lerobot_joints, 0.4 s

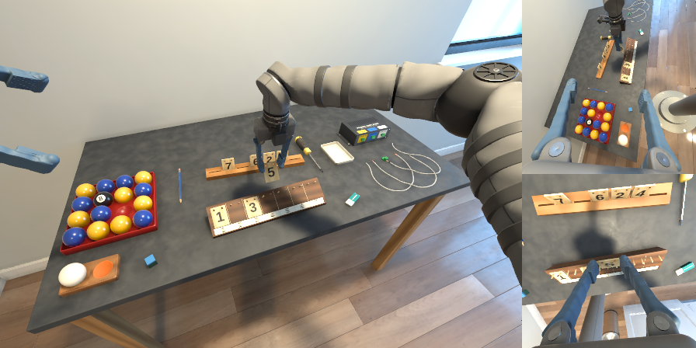R joints 101 16 -108 78 -106 88 17, 617 -46 149, 10 3 -99, 29 -96 0, 44. L joints 47 72 8 131 -108 114 -58, 389 295 442, 55 -50 -67, -84 -36 -41, 124. Camera 102 -2 610, 72 -2 -70, -3 -100 0
{"right_j1.pos": 101.2, "right_j2.pos": 16.4, "right_j3.pos": -107.6, "right_j4.pos": 78.0, "right_j5.pos": -106.2, "right_j6.pos": 88.1, "right_j7.pos": 16.6, "right_grip.pos": 36, "left_j1.pos": 47.2, "left_j2.pos": 72.3, "left_j3.pos": 8.1, "left_j4.pos": 130.5, "left_j5.pos": -108.1, "left_j6.pos": 113.9, "left_j7.pos": -57.7, "left_grip.pos": 100}

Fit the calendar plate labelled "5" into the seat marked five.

{"right_j1.pos": 98.1, "right_j2.pos": 21.2, "right_j3.pos": -110.4, "right_j4.pos": 83.1, "right_j5.pos": -104.6, "right_j6.pos": 89.7, "right_j7.pos": 14.1, "right_grip.pos": 32, "left_j1.pos": 47.3, "left_j2.pos": 72.4, "left_j3.pos": 8.0, "left_j4.pos": 130.5, "left_j5.pos": -108.1, "left_j6.pos": 113.9, "left_j7.pos": -57.7, "left_grip.pos": 100}
